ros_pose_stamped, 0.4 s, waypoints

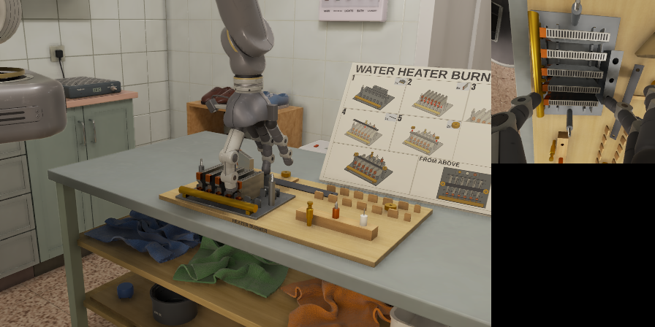R 537 -35 76, 3 0 -100, 94 35 3, 109, tips 0 -67 176, 30 117 163, 0 65 178, -30 112 167. Base. Camera -45 -833 389, 56 78 -28, 81 -58 1
pose: {position: {x: 0.5366, y: -0.0350, z: 0.0756}, orientation: {x: 0.571, y: 0.821, z: 0.012, w: 0.013}}
gripper: {position: 0.1086}
thumb: {thumb_x: 0.0000, thumb_y: -0.0672, thumb_z: 0.1765}
index: {index_x: 0.0303, index_y: 0.1165, index_z: 0.1635}
middle: {middle_x: 0.0000, middle_y: 0.0647, middle_z: 0.1782}
ring: {ring_x: -0.0303, ring_y: 0.1117, ring_z: 0.1671}
base: {forward: 0.0000, left: 0.0000, turn_left: 0.000}

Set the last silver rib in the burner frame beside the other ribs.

pose: {position: {x: 0.5486, y: -0.0164, z: 0.1102}, orientation: {x: 0.525, y: 0.851, z: 0.011, w: 0.012}}
gripper: {position: 0.1093}
thumb: {thumb_x: 0.0000, thumb_y: -0.0669, thumb_z: 0.1760}
index: {index_x: 0.0303, index_y: 0.1236, index_z: 0.1575}
middle: {middle_x: 0.0000, middle_y: 0.0648, middle_z: 0.1781}
ring: {ring_x: -0.0303, ring_y: 0.1241, ring_z: 0.1578}
base: {forward: -0.0001, left: 0.0000, turn_left: 0.000}
